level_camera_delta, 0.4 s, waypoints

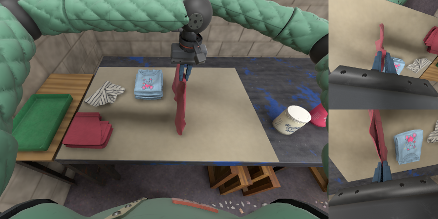R 83 356 659, -3 100 0, -100 -3 1, 3. L 74 356 432, -4 100 0, -100 -4 1, 11. Base. Head 0 52. Camera 1521, 0 79 61, 100 0 0

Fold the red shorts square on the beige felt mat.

R528532499500500506497 L529531500500500505495 B500500500
